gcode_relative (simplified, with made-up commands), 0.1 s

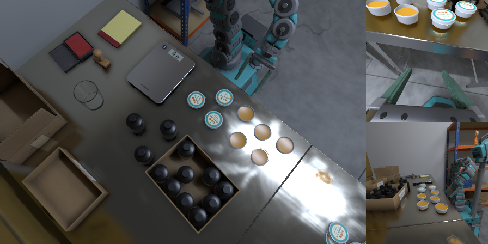R 286 232 750, 68 5 -73, 9 -100 1, 80. Camera 793 341 1653, -23 -20 -95, -67 74 1

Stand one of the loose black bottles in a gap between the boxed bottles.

G91 G1 X-0.4 Y0.5 Z8.1
